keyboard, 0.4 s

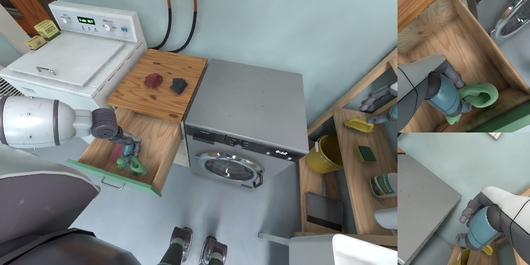R 583 412 332, 2 99 17, 12 -17 98, 27, tips 21 34 153, 30 82 154, 6 82 154. L -318 691 276, -17 83 -53, -24 -56 -79, 10, tips 20 -34 155, 30 -66 155, 6 -64 154. Base. Head 17 58. Camera 1493, 0 85 52, 100 0 0

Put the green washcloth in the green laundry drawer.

R> x1 L> d2 f26 x10
